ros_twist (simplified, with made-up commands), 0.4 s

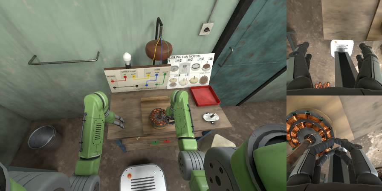R 416 -229 90, -6 4 -100, -47 -88 -1, 0, tips 18 -6 145, 18 7 146, -18 7 147, -18 -6 146. L 382 159 187, 0 0 -100, 0 -100 0, 126, tips 18 74 147, 18 -74 147, -18 -74 147, -18 74 147. Base. Camera 107 -9 828, 59 -6 -80, -11 -99 0

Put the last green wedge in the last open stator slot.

right_twist: {linear: {x: 0.085, y: -0.074, z: 0.025}, angular: {x: -0.03, y: -0.04, z: -0.56}}
right_gripper: {position: 0.013}
right_thumb: {thumb_x: 0.000, thumb_y: -0.010, thumb_z: 0.001}
right_index: {index_x: 0.000, index_y: 0.011, index_z: 0.001}
right_middle: {middle_x: 0.000, middle_y: 0.011, middle_z: 0.002}
right_ring: {ring_x: 0.000, ring_y: -0.011, ring_z: 0.002}
left_twist: {linear: {x: -0.001, y: 0.000, z: 0.000}, angular: {x: 0.00, y: 0.00, z: 0.00}}
left_gripper: {position: 0.126}
left_thumb: {thumb_x: 0.000, thumb_y: 0.000, thumb_z: 0.000}
left_index: {index_x: 0.000, index_y: 0.000, index_z: 0.000}
left_middle: {middle_x: 0.000, middle_y: 0.000, middle_z: 0.000}
left_ring: {ring_x: 0.000, ring_y: 0.000, ring_z: 0.000}
cmd_vel: {linear: {x: 0.000, y: 0.000}, angular: {z: 0.000}}
